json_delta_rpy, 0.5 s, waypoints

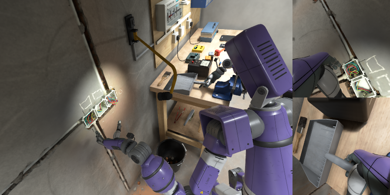R 602 -58 939, -27 91 -31, 54 -13 -83, 74, tips -12 -7 119, 19 102 123, 3 62 106, -12 57 100. L 304 644 1091, 100 6 -4, 6 -98 20, 96, tips 15 12 123, 21 -106 124, 4 -106 125, -12 -107 122. Camera -229 535 1683, 75 -14 -65, -27 -96 -11

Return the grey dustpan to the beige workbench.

{"right": {"position": {"x": 5.0, "y": -4.8, "z": -1.5}, "rotation": {"roll": -0.1, "pitch": 0.0, "yaw": 0.0}, "grip": 0.82, "thumb": {"thumb_x": -0.2, "thumb_y": -0.3, "thumb_z": 0.5}, "index": {"index_x": 2.4, "index_y": -4.3, "index_z": 2.1}, "middle": {"middle_x": 1.5, "middle_y": 13.9, "middle_z": 9.8}, "ring": {"ring_x": 0.0, "ring_y": 9.5, "ring_z": 9.4}}, "left": {"position": {"x": -0.1, "y": 0.0, "z": 0.0}, "thumb": {"thumb_x": -0.1, "thumb_y": -0.4, "thumb_z": 0.0}, "index": {"index_x": 0.0, "index_y": 0.5, "index_z": 0.2}, "middle": {"middle_x": -0.1, "middle_y": -0.2, "middle_z": 0.0}, "ring": {"ring_x": 0.1, "ring_y": 0.3, "ring_z": -0.1}}}
